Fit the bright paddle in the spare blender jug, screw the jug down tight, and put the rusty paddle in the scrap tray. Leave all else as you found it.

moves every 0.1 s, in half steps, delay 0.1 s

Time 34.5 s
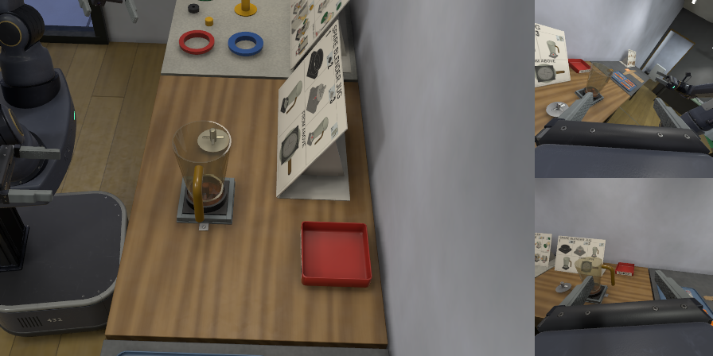C549 R402718433598515512514486402110e332664488 L408715556538518409420457458110e316670617

hold
B503497498
B511489491
B522478483
B531468477
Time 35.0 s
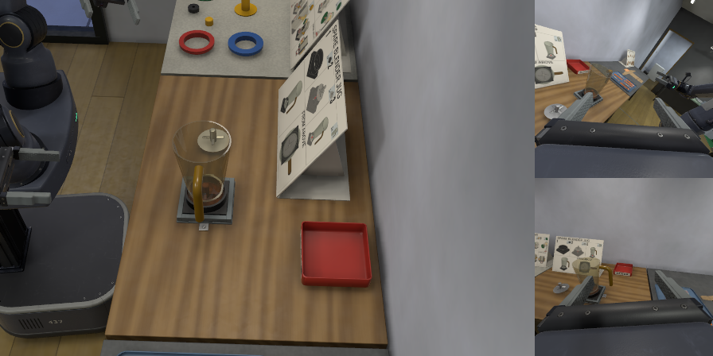C549 R403718429598515510512486402110e334664486 L411715553536518408419458460110e319670615

B537461472
B538460470
R498498501 B538461471
B533465474
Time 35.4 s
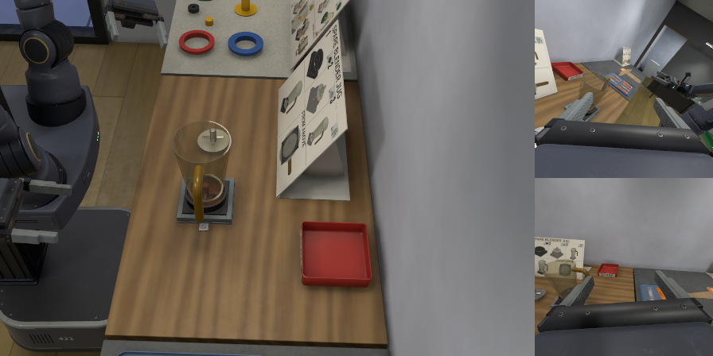C549 R412718407599515502504486401110e346664471 L430715529528518406416457467110e342670601

B526473480
B517482486
hold
hold
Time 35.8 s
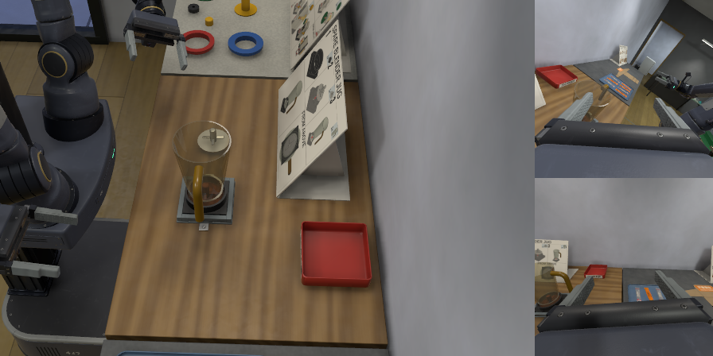C549 R416718392599515496499486401110e355664459 L442715514523518404414457471110e359670589

hold
hold
hold
hold
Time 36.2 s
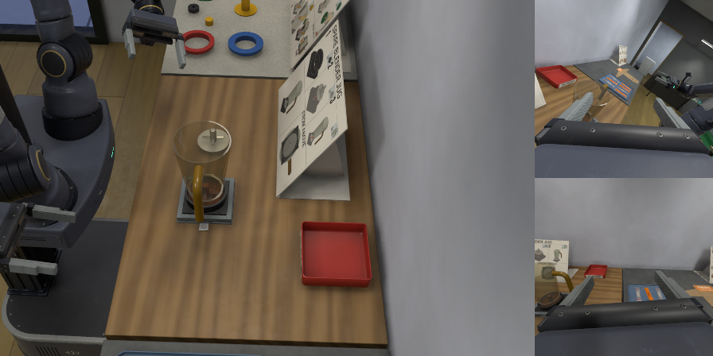C549 R416718394599515496499486401110e355664459 L441715515523518404414457471110e359670589

L498498501
hold
hold
L499500498501502497460
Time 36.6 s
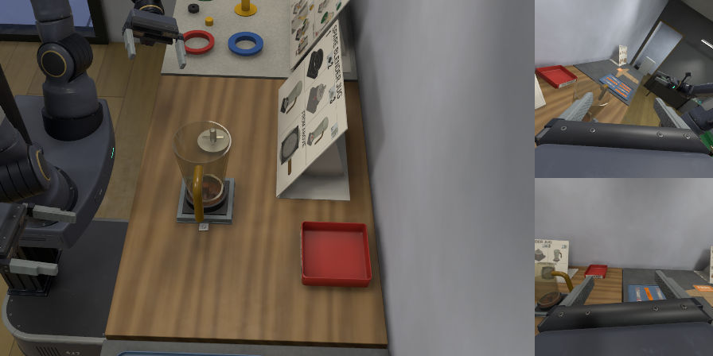C549 R416718394599515496499486401110e355664459 L441715515523518404414457471110e359670589

L498502490508510488460
L498504481514522478460
L498506475519532470500
L498508470521538464500
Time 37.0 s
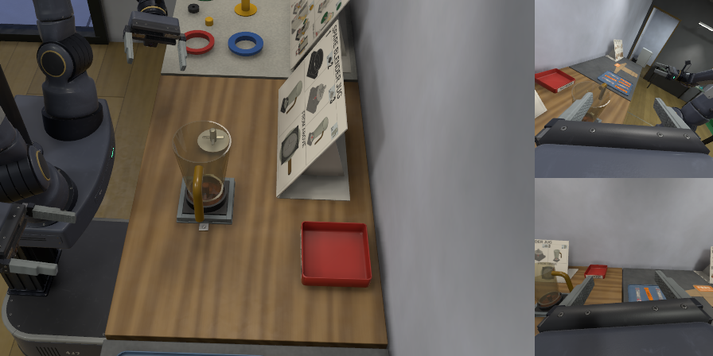C549 R416718394599515496499486401110e355664459 L440716512514523404407470479110e363669589

L497510469521540460500
L497512469520540461460
L495512469519542459461
L499510472517544460500
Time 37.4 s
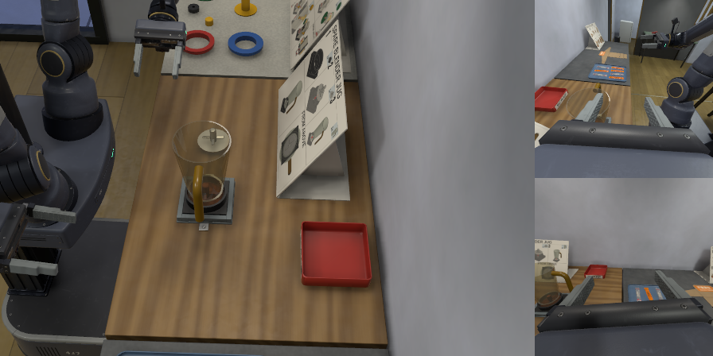C549 R416718393599515496499486401110e355664459 L440719504492539408401504511060e377668585

L499512472515546460500
L499512474513544461500
L499512474512544462500
L502512475512546462500
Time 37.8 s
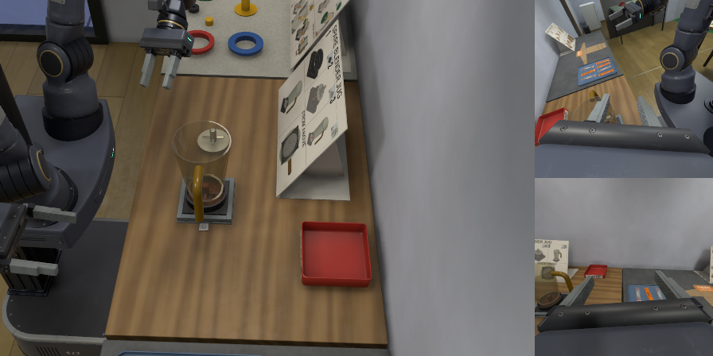C549 R416718393599515496499486401110e355664459 L440721499477552417413527541050e385667582

L504512474512548462500
L505512476510548463500
L504512474507548462500
L508512474505548463500
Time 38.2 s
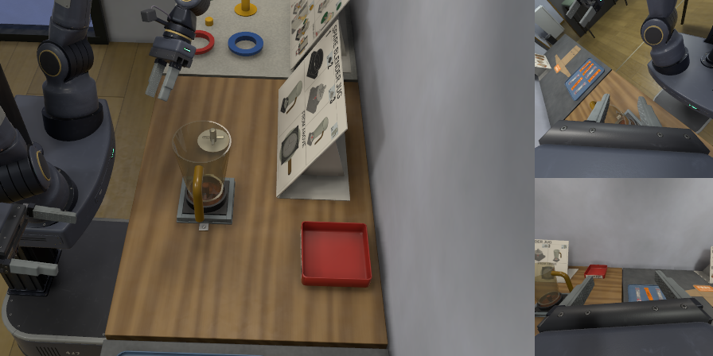C549 R416718393599515496499486401110e355664459 L441724493466566433445544571050e395668575

L508512474506550464500
L512512473506552464500
L512512473504552465500
L515512474503550468500
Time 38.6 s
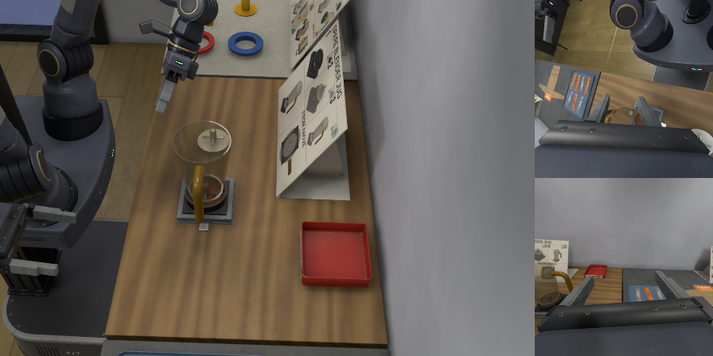C549 R416718393599515496499486401110e355664459 L444727486463580452495550586050e406671565

L516510471503550468500
L517510469502552466500
L518508468503552468500
L522510466503552468500
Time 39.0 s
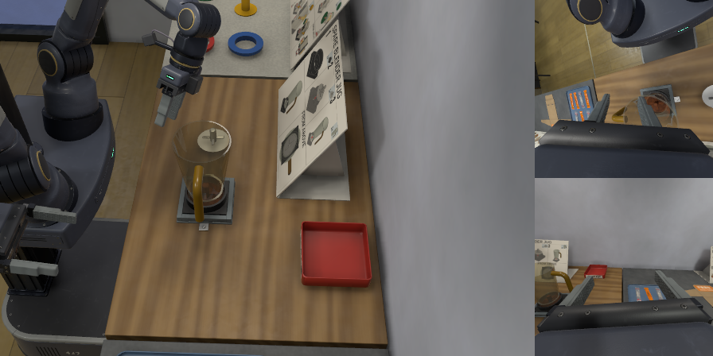C549 R416718393599515496499486401110e355664459 L448729479468589468540544581050e413674555

L523510463504554470500
L523510463502552471500
L525510458502554471500
L527510457505556472500
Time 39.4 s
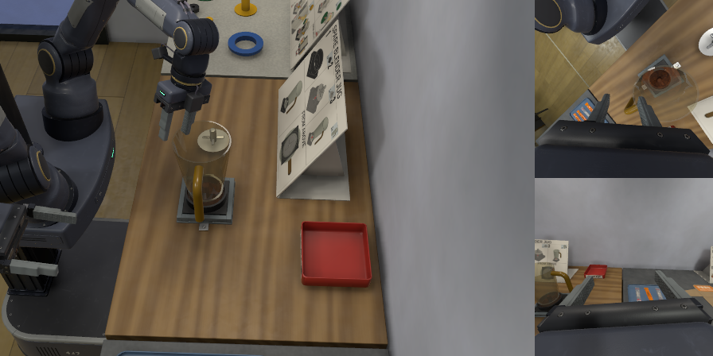C549 R416718393599515496499486401110e355664459 L454732470479596481577528557050e418678543

L530512454506554473500
L530514454506554473500
L530516454509552476500
L529518457510548478500
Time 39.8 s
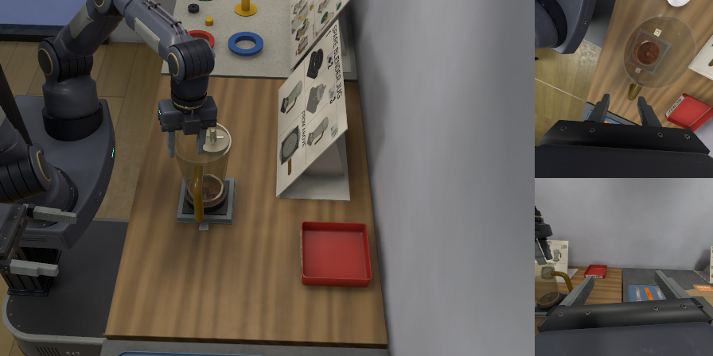C549 R416718393599515496499486401110e355664459 L460735461490599491596511525050e421683532

L526516464511540484500
L519512474509530490500
L508508488504516494500
L501502497
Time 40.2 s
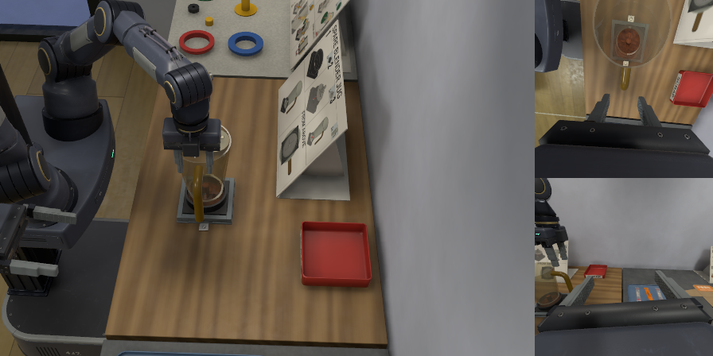C549 R416718393599515496499486401110e355664459 L465738454499600500600501499050e422692519

hold
hold
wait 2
L497498503
L497496503
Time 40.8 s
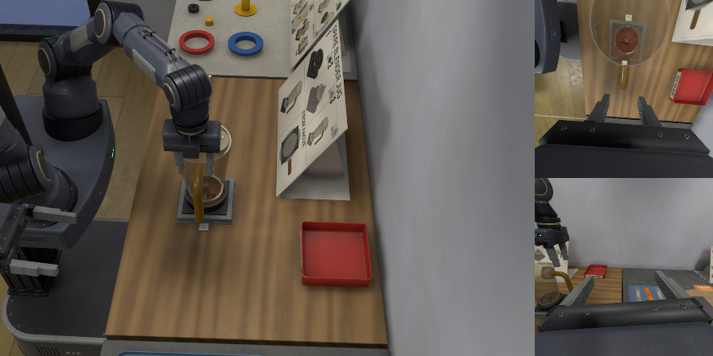C549 R416718393599515496499486401110e355664459 L465738454500600500600500498050e422692518

L497496503
hold
hold
L497524503
L495552504
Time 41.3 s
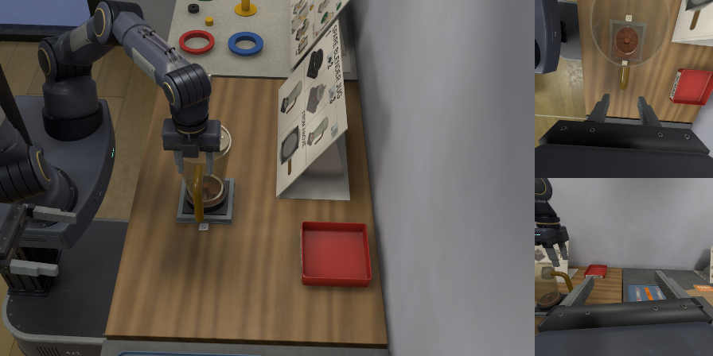C549 R416718393599515496499486401110e355664459 L465739454500600500600500498050e422692519

L495572504500502500500
L495580504
L497580503
L497574503
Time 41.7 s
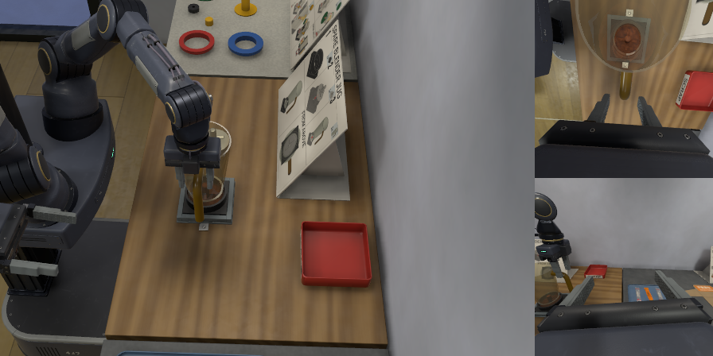C549 R416718393599515496499486401110e355664459 L465753454500600500600500497050e423692521

L497558503
L498538501
L498520501
hold
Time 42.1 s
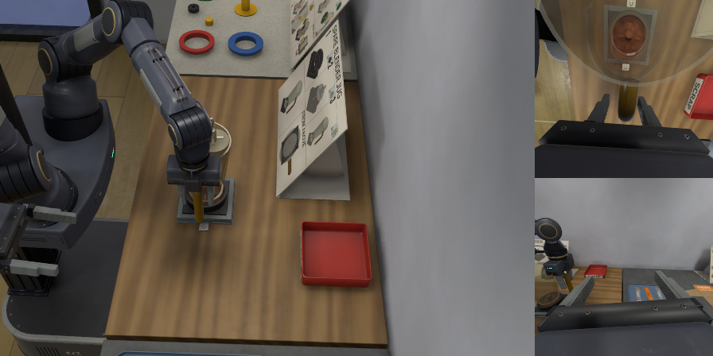C549 R416718393599515496499486401110e355664459 L464766454500600500600500498050e426694521

hold
hold
hold
L501498502500500500460
L503500501500498500460
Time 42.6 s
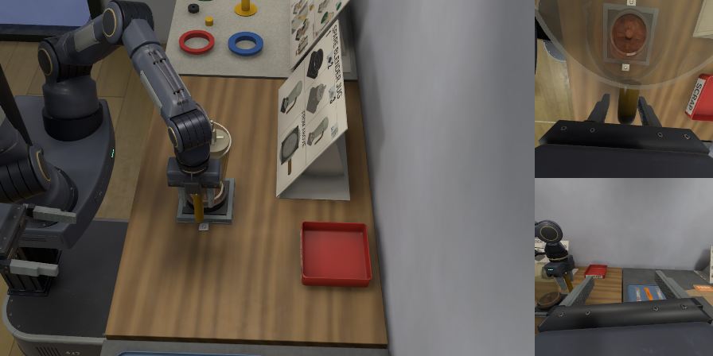C549 R416718393599515496499486401110e355664459 L464767454500600500600500498050e426694521

L503500501500496500460
L505498502500494500500
L511498504500488500500
L517500503500482500466
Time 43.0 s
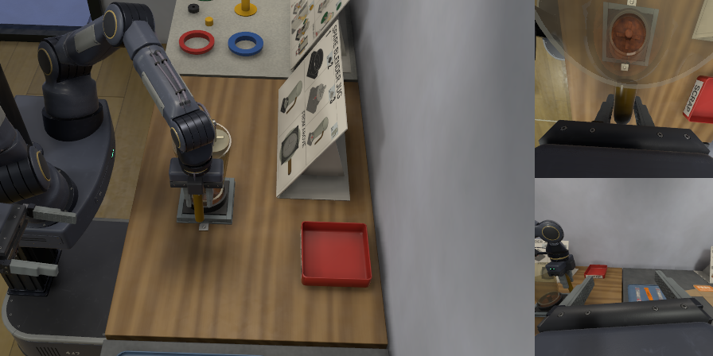C549 R416718393599515496499486401110e355664459 L466767454500600500600500503021e426695520

L531498506499470498500
L543500509500458500500
L554500518500446500500
L563500529500434500500
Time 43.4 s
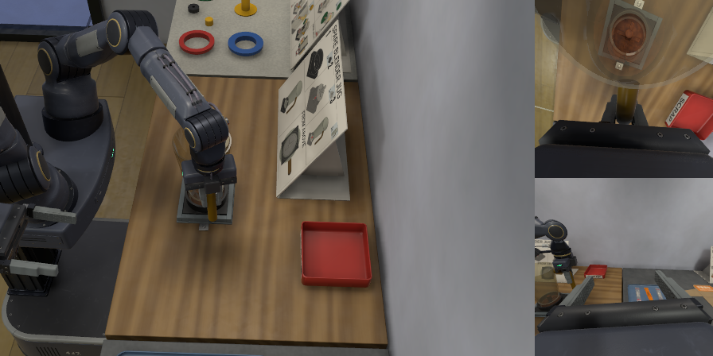C549 R416718393599515496499486401110e355664459 L474767455500600500596500528021e428698519

L568500540500426500500
L566498554499420498500
L558498566499418498500
L549500575500418500500
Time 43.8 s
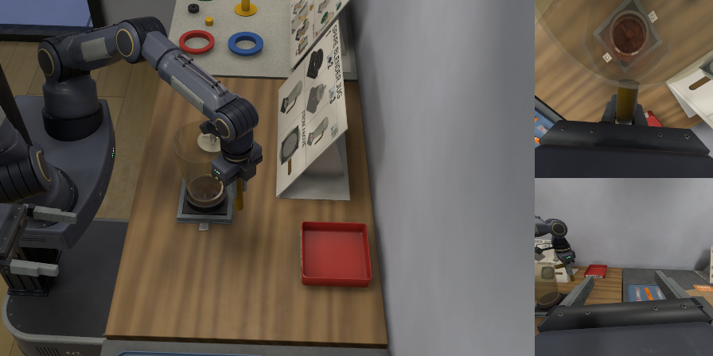C549 R416718393599515496499486401110e355664459 L488767464500600500565500576021e432703519

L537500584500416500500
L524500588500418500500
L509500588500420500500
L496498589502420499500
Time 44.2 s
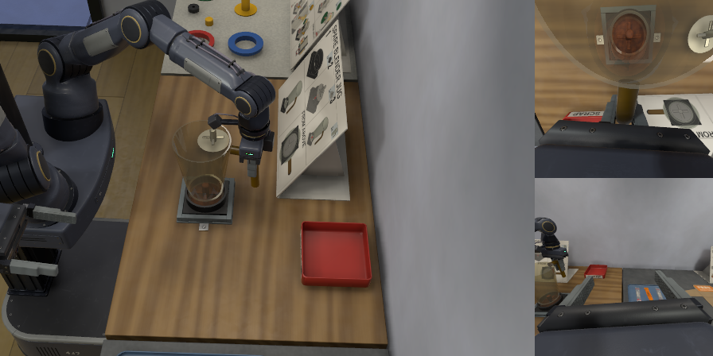C549 R416718393599515496499486401110e355664459 L496767482500600499506501600021e434699528

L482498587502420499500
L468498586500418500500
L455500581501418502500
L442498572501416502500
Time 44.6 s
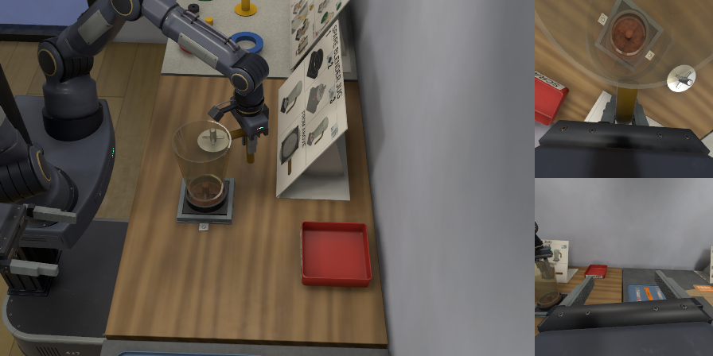C549 R416718393599515497499486401110e355664459 L491767501500600499446501584022e428687538

L434496558500418500500
L424494547502418499500
L418494537502416499500
L414496523501418502500
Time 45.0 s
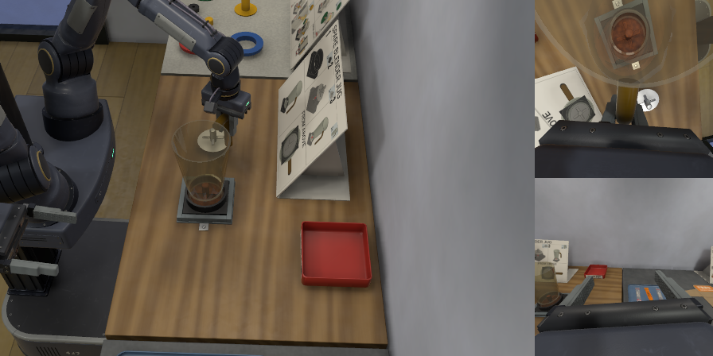C549 R416718393599515496499486401110e355664459 L476767513501600500407501536021e414676544

L412498509499418503500
L411496496499418503500
L411494483501418502500
L415496468499418503500
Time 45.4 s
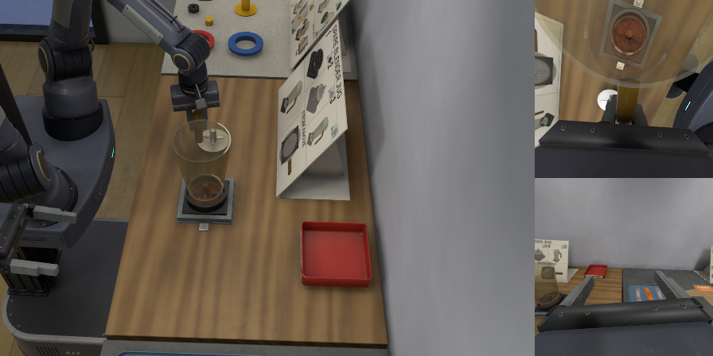C549 R416718393599515496499486401110e355664459 L458767514501600500404501473021e400668546

L432496465499430503500
L447496465499442503500e458496470
L465498472498460501500e465500465
L478498479498474501500e473502468
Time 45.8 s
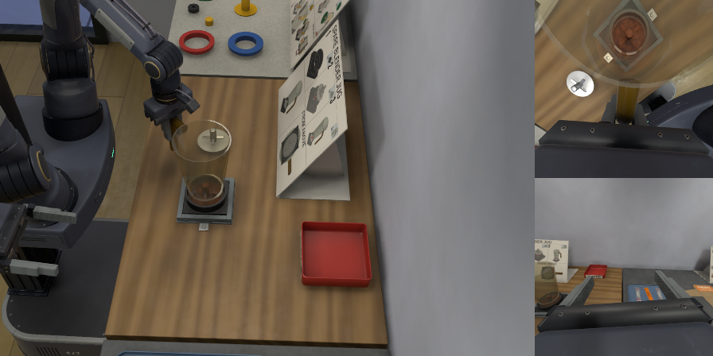C549 R416718393599515496499486401110e355664459 L444767506501600500429501429021e388666541

L489498490498488501500e486502482
hold
hold
L499496503498502501529
hold
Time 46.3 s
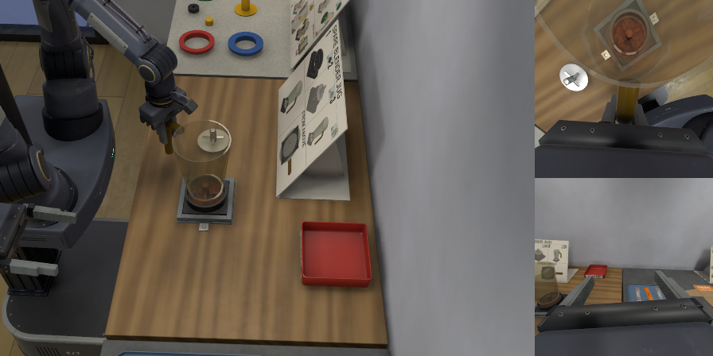C549 R416718393599515496499486401110e355664459 L442767504501600500436500423021e384667536

L498496501e497500493
Le494500492
hold
L499500503500500500500
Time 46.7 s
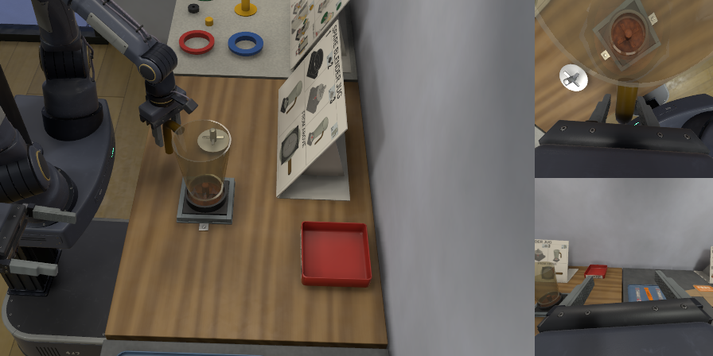C549 R416718393599515496499486401110e355664459 L442766504500600500435500424050e383666535

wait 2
L499498503
hold
L498494501
L498476501500502500500
L501456502500506500500
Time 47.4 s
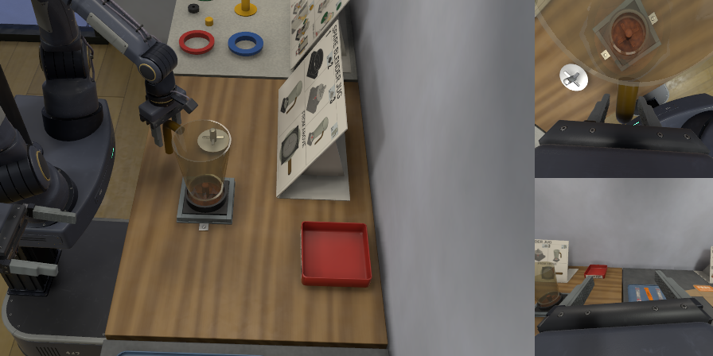C549 R416718393599515496499486401110e355664459 L442766504500600500435500424050e383666535

L499438503500518500500
L498426501500532500500
L498432501500552500500
L499444503500572500500
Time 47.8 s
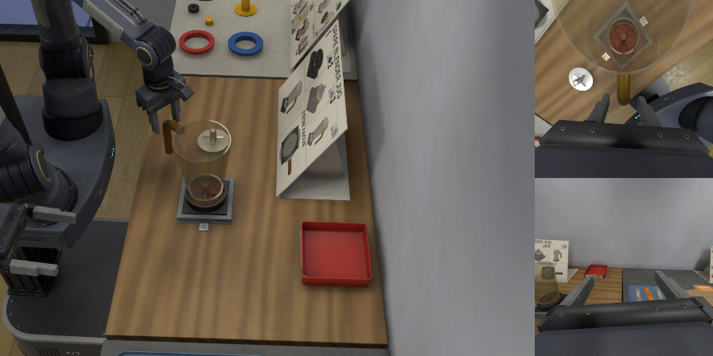C549 R416718393599515496499486401110e355664459 L442753504500600500425500433050e380665542

L501464502500592500500
L501484502500602500500
L499494503500608500500
L498498501500610500500
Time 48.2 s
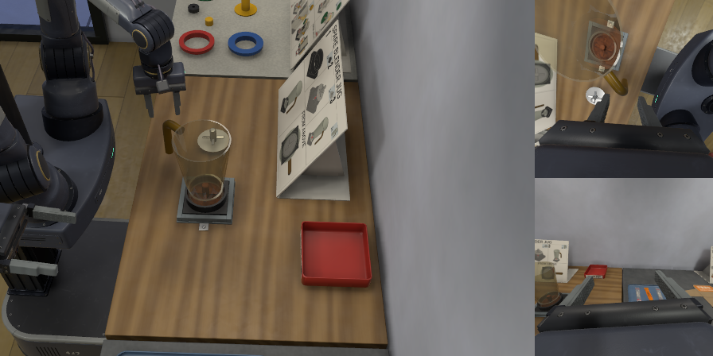C549 R416718393599515496499486401110e355664459 L442745504500600500400500503050e383664551

L498500501500610500500
L499500503500610500500
L499500503500606500500
L498500501500608500500
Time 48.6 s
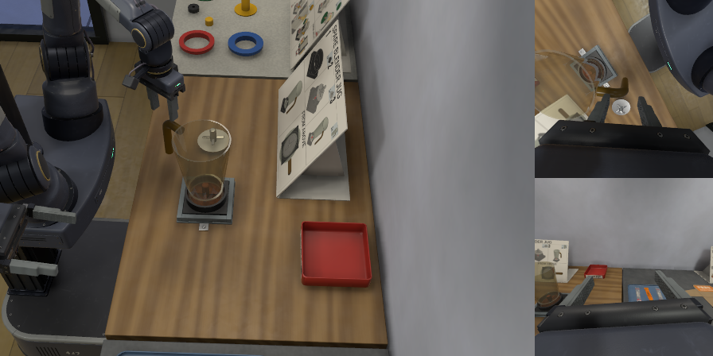C549 R416718393599515496499486401110e355664459 L442745504500600500428500569050e386664554

L498498501500608500500
L499498503500610500500
L501500502500610500500
L498500501500610500500
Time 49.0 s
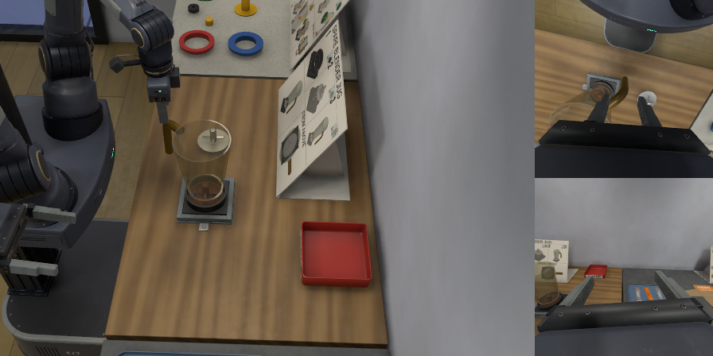C549 R416718393599515496499486401110e355664459 L442745504500600500500500600050e389665558

L498498501500608500500
L498498501500608500500
L501500502500608500500e507504506
L499500503500608500500
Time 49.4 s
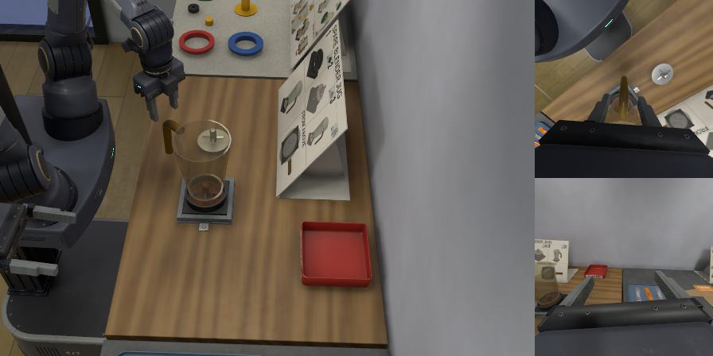C549 R416718393599515496499486401110e355664459 L442745504500600500575500566050e392665561

L498500501500610500500
L498498501500608500500
L498498501500608500500
L498498501500610500500
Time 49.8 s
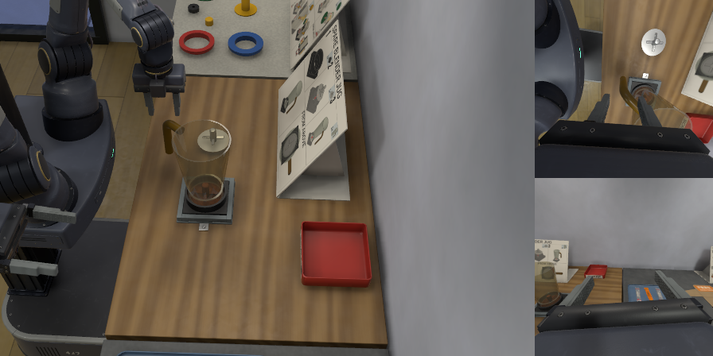C549 R416718393599515496499486401110e355664459 L442745504500600500598500481050e395666563

L499500503500608500500
L499500503500608500500
L499500503500608500500
L500500500500612500500
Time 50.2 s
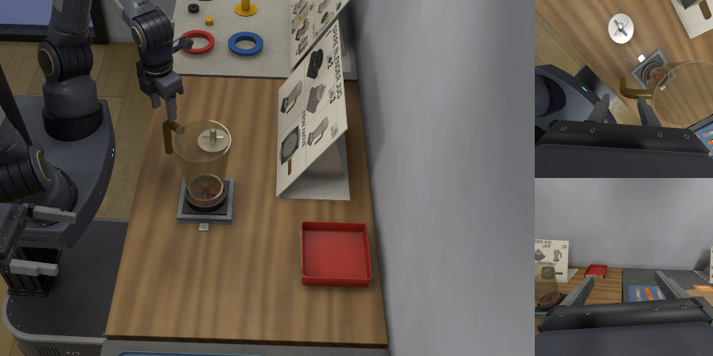C549 R416718393599515496499486401110e355664459 L442745504500600500561500421050e397667565

L500502500498608501500
L498510501498608501500e511504506
L498528501500600500500
L498546501500582500500
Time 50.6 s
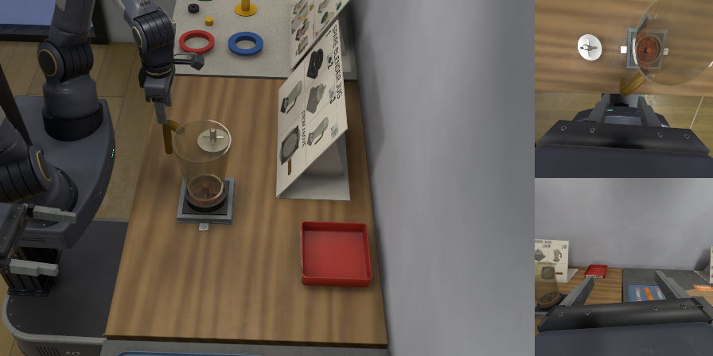C549 R416718393599515496499486401110e355664459 L442746504500600500483500401050e400668567

L499566503500562500500
L498576501499540498500
L498570501499524498500
L498550501500510500500
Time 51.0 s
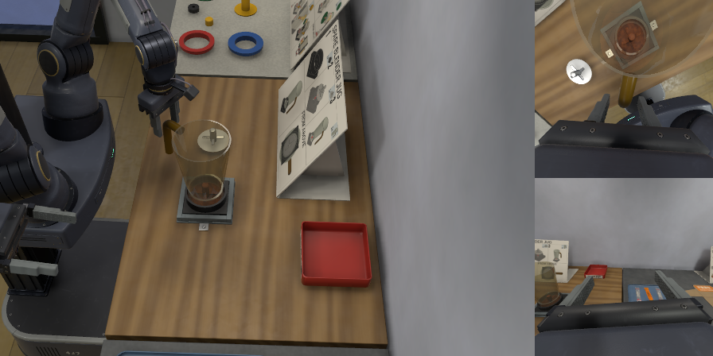C549 R416718393599515496499486401110e355664459 L442759504500600500439500421050e405670566

L498526501
L499506503
hold
hold
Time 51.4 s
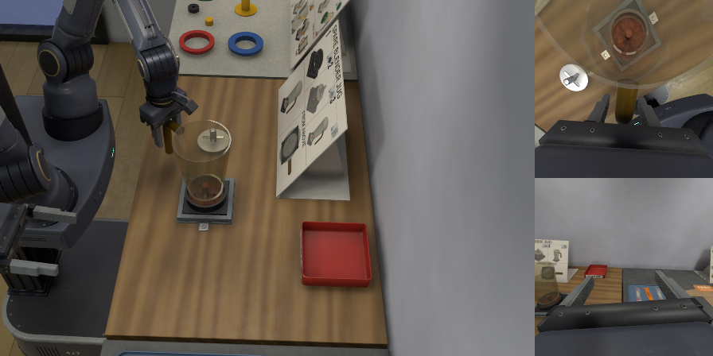C549 R416718393599515496499486401110e355664459 L442766504500600500435500424050e408672565

hold
L498498501500500500460
L499498503500502500460
L499498503500502500460
hold
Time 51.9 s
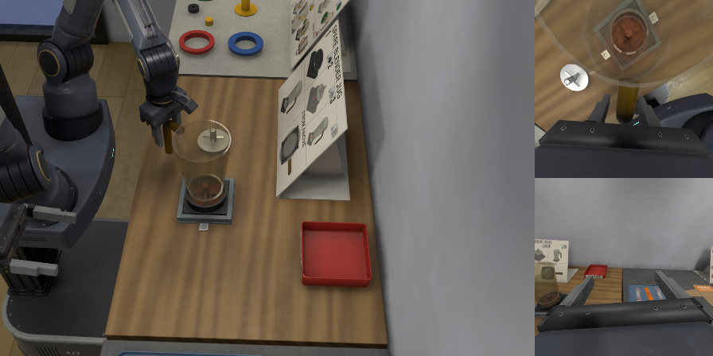C549 R416718393599515496499486401110e355664459 L442766504500600500435500424042e408672565

L497498499500498500466
hold
hold
hold
L497498497500496500500
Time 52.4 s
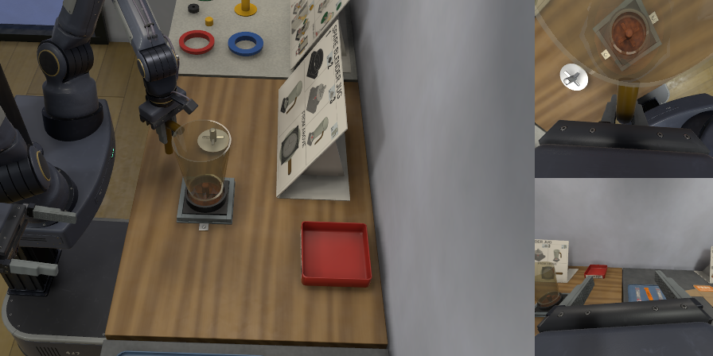C549 R416718393599515496499486401110e355664459 L442766504500600500435500424021e408672565

L491498491500488500500
L484498479500474500500
L476498465500460500500
L473498449500444500500
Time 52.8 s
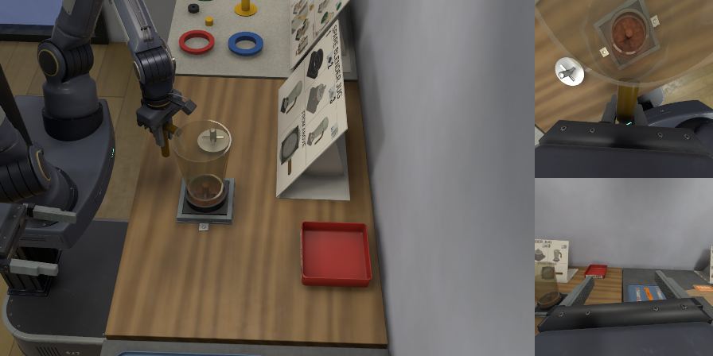C549 R416718393599515496499486401110e355664459 L440766501500600500447500415021e408671563

L474500431499430498500
L483500418499420498500e496502427
L494498413500418500500e497506420
L508498411500416500500
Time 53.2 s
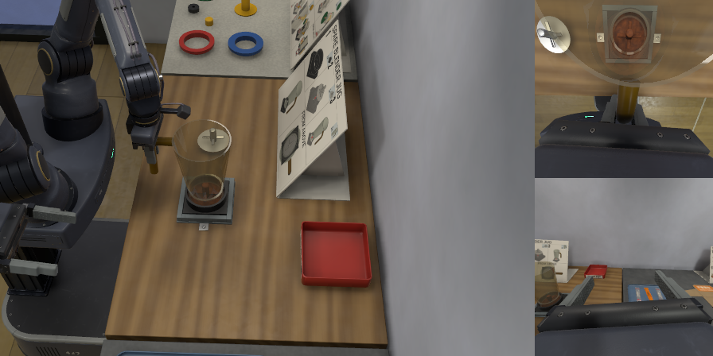C549 R416718393599515496498486401110e355664459 L435766485500600501499501400021e408671551

L523498415497418499500
L537498420497418499500
L549500428499418498500
L558500439499420498500
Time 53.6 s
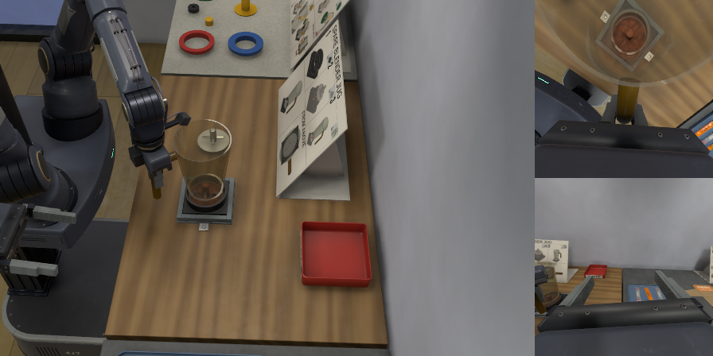C549 R416718393599515496498486401110e355664459 L442766465500600500565501424021e409677529

L569500448499418498500
L578500459499418498500
L584500473499418498500
L588498485499418498500
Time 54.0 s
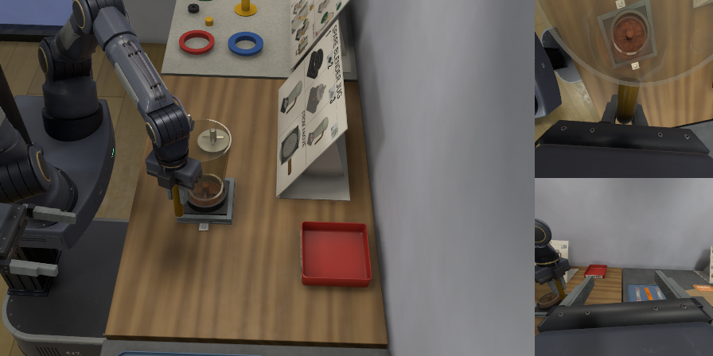C549 R416718393599515496498486401110e355664459 L458766455500600501598501478021e414687516

L588498500499420498500
L590498515499418498500
L587498529499418498500
L583498544499416498500
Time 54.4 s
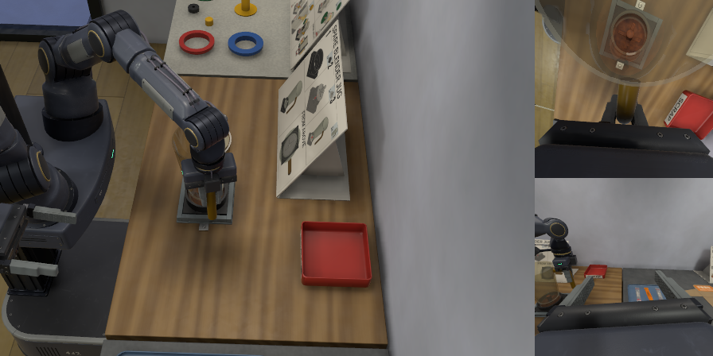C549 R416718393599515496499486401110e355664459 L475765455500600500595500532021e420695512

L575498554499418498500
L564498566499418498500
L553498575499418498500
L541500582502418499500
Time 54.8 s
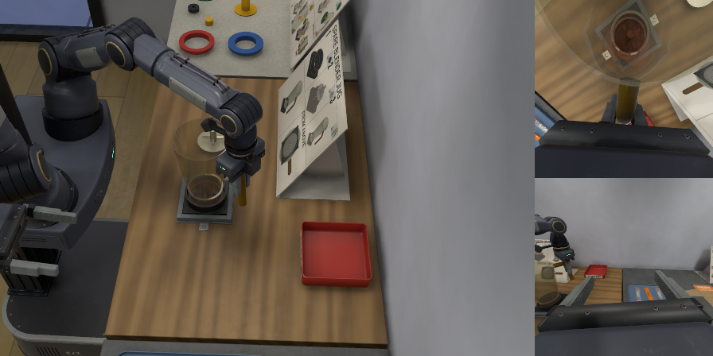C549 R416718393599515496499486401110e355664459 L490765466499600499558501582021e427702513

L529500590502416499500e500474529
L515500592502418499500e487462530
L499498597502416499500e479454531
L485500594503418501500
